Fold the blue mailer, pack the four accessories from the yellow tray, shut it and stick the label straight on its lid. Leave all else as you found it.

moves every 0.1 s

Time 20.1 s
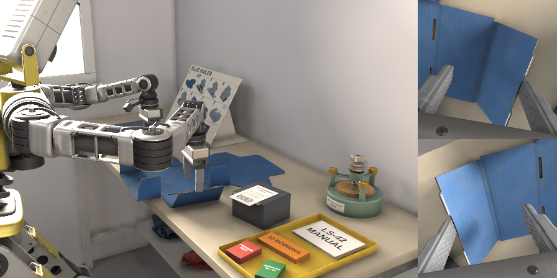C518 R490634565498600507461493592081e472583492 L450635658503600493460507591081e381598681

R489499525507499504500 L511499474493501497500
R488503526510499505469 L511503473490501496469
R491511520511499505500 L509511479488501496500
R495521511509500505460 L505520489489501497460
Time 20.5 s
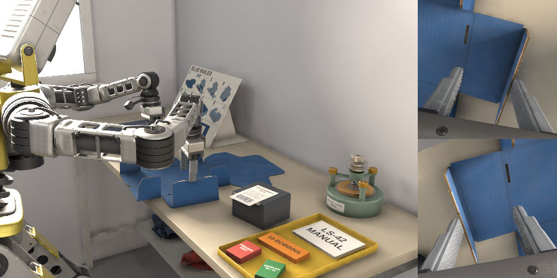C518 R486631573495599515461484591062e473584495 L453632650507599486461515591059e384599680

R502527494503500503475 L498527506496500500475
R509532480496500499500 L492531520504499502500
R509526482494500498500 L493526518506500502500
R505515487494500497500 L494515513507500502500
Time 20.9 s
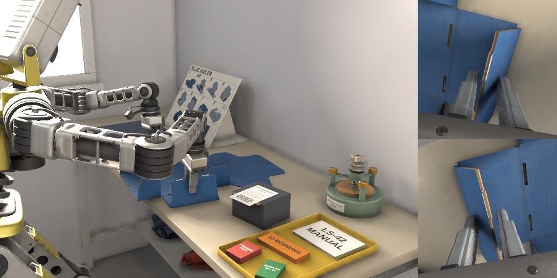C518 R488642569494599514461484591024e472588492 L452642654506599486461516591024e380602681

R504510488493500497500 L495510512507500503500
R505506488492500497500 L495504512507500504500
R504501492495500498497 L496500508505500502500
R502499497498500499497
